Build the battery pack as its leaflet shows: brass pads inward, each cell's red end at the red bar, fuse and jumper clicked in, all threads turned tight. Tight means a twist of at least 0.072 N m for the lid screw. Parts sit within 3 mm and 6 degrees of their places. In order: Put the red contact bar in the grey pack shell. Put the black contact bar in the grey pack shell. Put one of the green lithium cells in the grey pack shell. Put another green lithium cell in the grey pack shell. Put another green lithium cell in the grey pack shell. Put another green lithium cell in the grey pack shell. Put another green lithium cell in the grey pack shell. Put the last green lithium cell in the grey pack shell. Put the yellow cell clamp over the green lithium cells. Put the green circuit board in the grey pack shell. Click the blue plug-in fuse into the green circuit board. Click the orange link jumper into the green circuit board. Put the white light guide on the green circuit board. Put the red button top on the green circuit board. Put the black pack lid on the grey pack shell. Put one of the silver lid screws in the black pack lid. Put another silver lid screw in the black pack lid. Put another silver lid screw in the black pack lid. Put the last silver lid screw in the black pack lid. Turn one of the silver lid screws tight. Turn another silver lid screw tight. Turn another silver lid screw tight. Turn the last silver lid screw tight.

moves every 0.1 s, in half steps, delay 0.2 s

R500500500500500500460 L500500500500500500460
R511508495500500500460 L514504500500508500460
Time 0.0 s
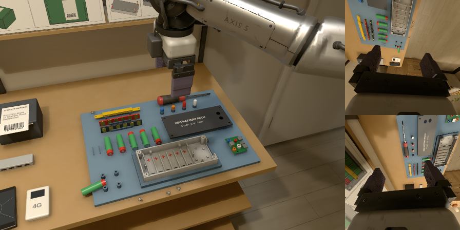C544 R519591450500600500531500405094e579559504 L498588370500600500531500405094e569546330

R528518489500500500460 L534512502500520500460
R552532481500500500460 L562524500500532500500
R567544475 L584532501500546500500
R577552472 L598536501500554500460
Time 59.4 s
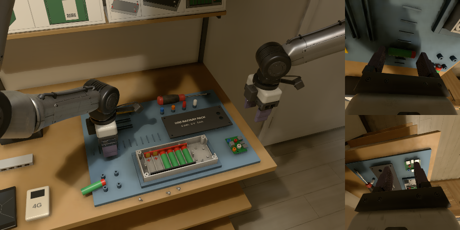C544 R562642402500600500530500405050e633555405 L454664387500600500530500405075e420573328

L500500500
L499500498500500500460
L500500500500500500460
L500500500500500500460
hold
L500500500500500500460
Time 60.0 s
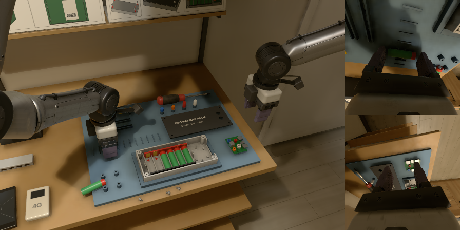C544 R562642402500600500530500405050e633555405 L454664387500600500530500405070e420573328

L500500500500500500490
L500500500500500500490
L500500500500500500490
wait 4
L500486500
L500470500e486490493
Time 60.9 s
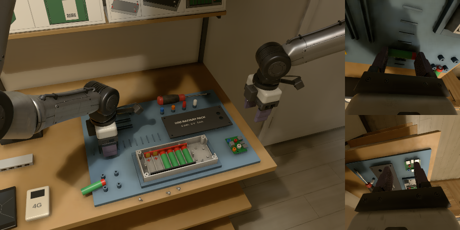C544 R562642402500600500530500405050e633555405 L454664387500600500530500405064e420573328

L499456498
L500450500500502500500
L507462496500516500500
L515482493500534500500
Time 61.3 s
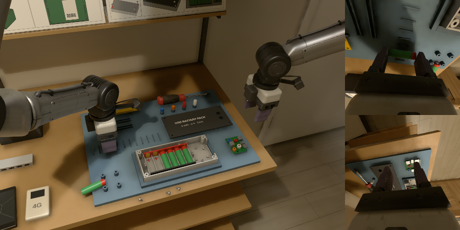C544 R562642403500600500530500405050e633555405 L454656387500600500530500405064e417570325

L523492492500556500500e469502522
L533496488500576500500e464506533
L535498487500586500500e469510537
L538500485500588500500e475512538
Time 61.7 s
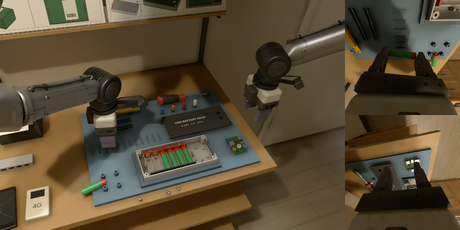C544 R562642403500600500530500405050e633555405 L459652385500600500489500401064e411570329

L538500485500588500500e478512540
L538500485500588500500e483514540
L537500483498588501500e488516541
L537500483498590501500
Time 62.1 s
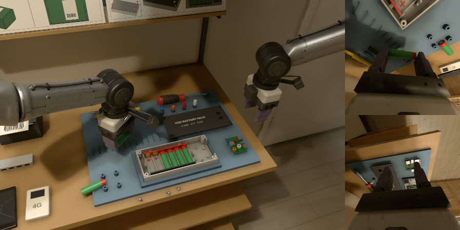C544 R562642402500600500530500405050e633555405 L467652382500600501429500430064e406573338

L536500486499590498500
L537500488499588498500
L538498485500588500500e500520548
L540498484500590500500e505520552
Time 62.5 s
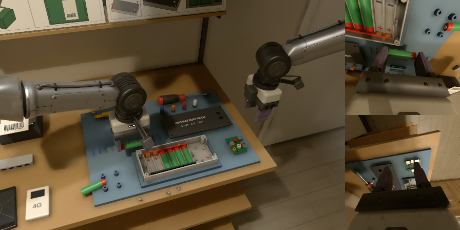C544 R562642402500600500530500405050e633555405 L474652379500600500402500483064e406577347

L538500485500590500500e508520549
L536502486500588500500e512520552
L536504486500586500500
L536506486498584501500
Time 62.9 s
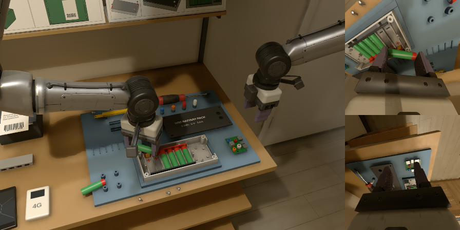C544 R562642402500600500530500405050e633555405 L483652375500600501413500549064e407581358

L530510488498572501500
L523510492500556500500
L516506495500538500500
L510504493499524498500e507506522
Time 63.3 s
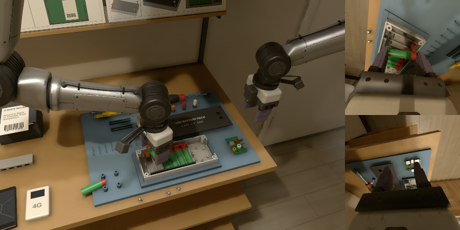C544 R562642403500600500530500405050e633555405 L490654372500600500459499591064e412585367

L505502497499512498500
hold
hold
hold
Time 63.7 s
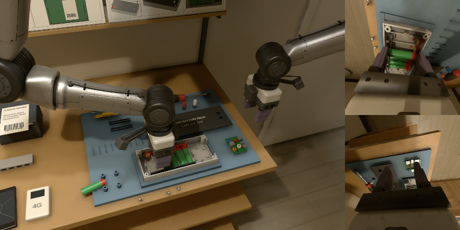C544 R562642403500600500530500405050e633555405 L492655372500600500470500595064e413586370

hold
L499510503
L499518503
L501520502
L500518500
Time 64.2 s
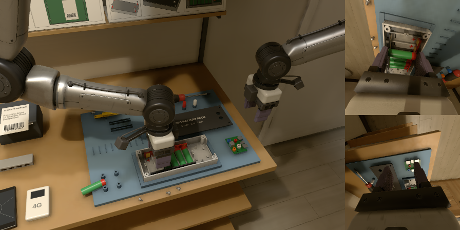C544 R562642402500600500530500405050e633555405 L491656372500600500469500595064e413586370

L500514500
L500512500
L500508500
hold
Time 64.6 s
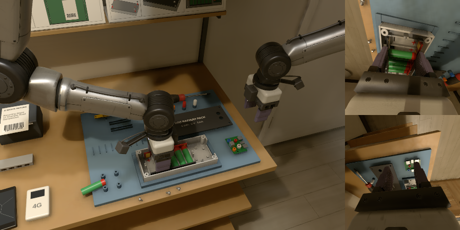C544 R562642402500600500530500405050e633555405 L491660372500600500469500595064e414586370

hold
L500500500500500500510
L500500500500500500503
hold
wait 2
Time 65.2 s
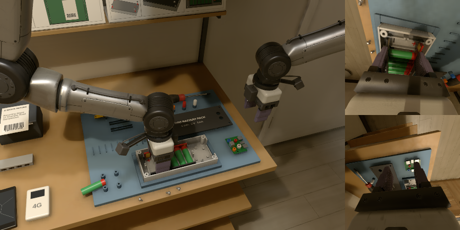C544 R562642402500600500530500405050e633555405 L491660372500600500469500595064e414586370

hold
hold
hold
L500484500
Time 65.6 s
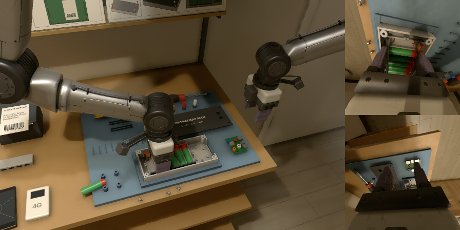C544 R562642402500600500530500405050e633555405 L491660372500600500469500595067e414586370

L499470498500502500511
L488474493500510500500
L475486487501522502500
L456494476501540502500
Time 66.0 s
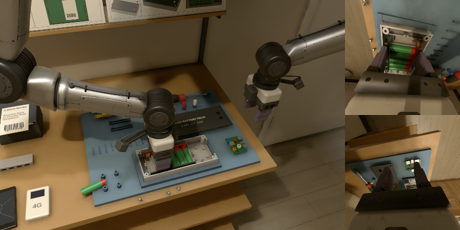C544 R563642402500600500530500405050e633555405 L491656371500600500473500596067e412586370

L439496468500558500500e448478526
L425498461500570500500e438472533
L418500458500576500500e439468530
L417500453498578501500e442464516
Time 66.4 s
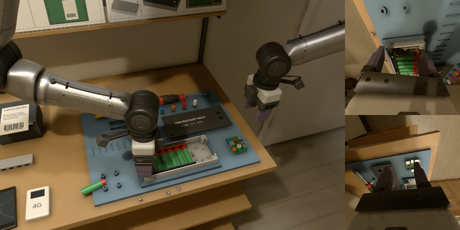C544 R562642403500600500530500405050e633555405 L478655365500600501513499599078e402581375

L419502455498576501500e441460483
L427502461500568500500e448460467
L437502465500558500500e456464464
L450508475500546500500e469470467
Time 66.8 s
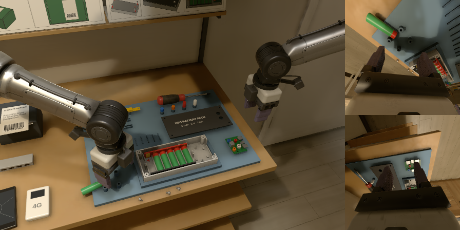C544 R562642402500600500530500405050e633555405 L460655356500600500565500576078e389573373

L461514480500536500500e481478474
L474512486500526500500e490488488
L485508491500516500500
hold
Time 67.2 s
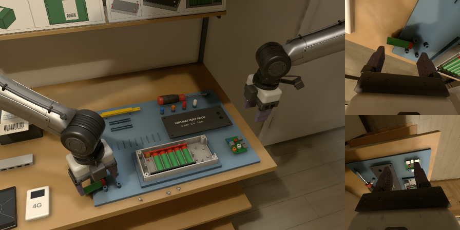C544 R562642402500600500530500405050e633555405 L451657351500600500584500554078e384568368

hold
L500500500
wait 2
L498512501500500500497
L498524504
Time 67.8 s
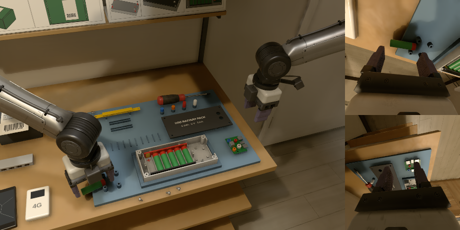C544 R562642402500600500530500405050e633555405 L450658351500600500585500552078e384567368

L499524503
L501516502
L500512500
L500510500
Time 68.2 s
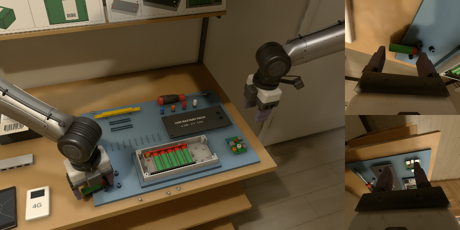C544 R562642402500600500530500405050e633555405 L450663351500600500585500552075e385569369

L500506500
hold
hold
L500500500500500500460
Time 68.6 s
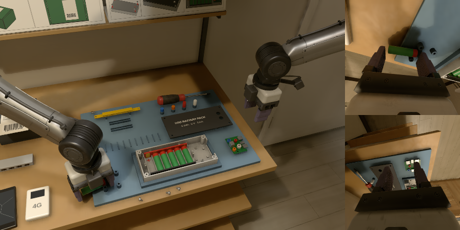C544 R562642402500600500530500405050e633555405 L450664351500600500585500552075e386570369

L500500500500500500460
L500500500500500500460
hold
L500500500500500500460
L500500500500500500490
L500500500500500500490
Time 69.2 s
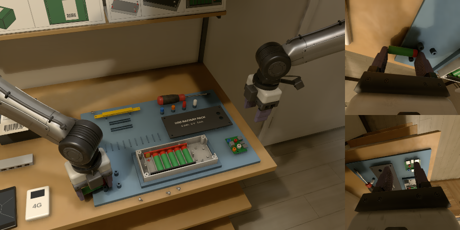C544 R562642402500600500530500405050e633555405 L450664351500600500585500552064e386570369

L500500500500500500490
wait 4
L500486500
L500470500
L500454500
L501448502500498500500
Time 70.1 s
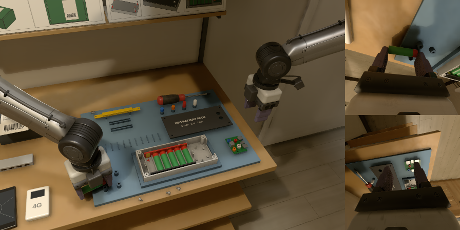C544 R562642402500600500530500405050e633555405 L450659351500600500585500552064e385568369

L512462507500486500500
L529482515500470500500
L553494527500448500500e531526492
L573498539501428502500e547538488
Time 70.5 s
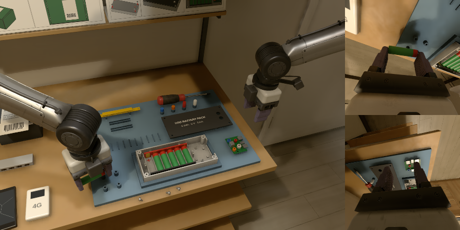C544 R562642402500600500530500405050e633555405 L454652353500600500576500565064e383566366

L587498546500414500500e560544478
L591500548500410500500e568544473
L584500546500414500500e571542473
L577500541500420500500e569536474
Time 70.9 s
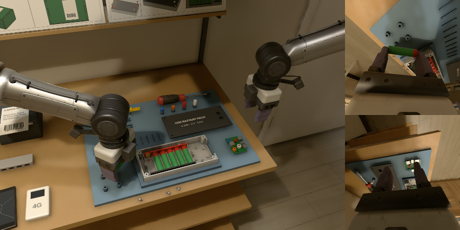C544 R562642402500600500530500405050e633555405 L471652362500600500529500596064e395575362

L562506534500436500500
L548512526502450499500
L532512517502466499500
L521508510500480500500
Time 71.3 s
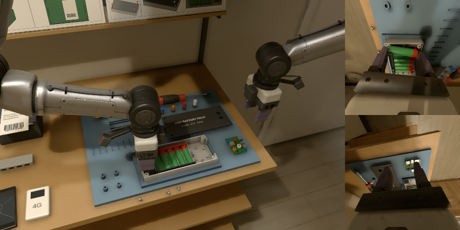C544 R563642403500600500530500405050e633555405 L485654369500600500478500598064e408582357

L508504505500492500500
hold
hold
L500498500500500500500
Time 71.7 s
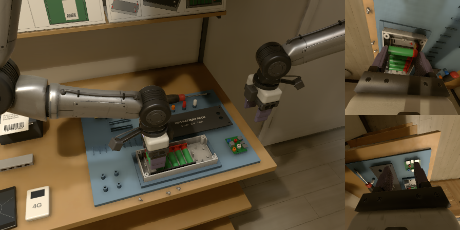C544 R562642402500600500530500405050e633555405 L488655371500600500469500595064e411583356

hold
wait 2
L500510500
L503518501
L501520502
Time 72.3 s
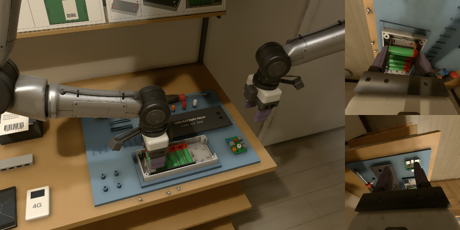C544 R562642402500600500530500405050e633555405 L488655371500600500469500595064e412583356

L500518500
L500516500
L500512500
L500506500
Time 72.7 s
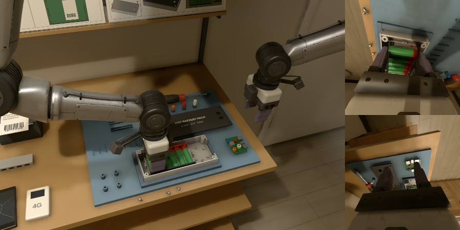C544 R562642402500600500530500405050e633555405 L488659371500600500469500595064e413584357

L500502500
hold
hold
L500500500500500500510
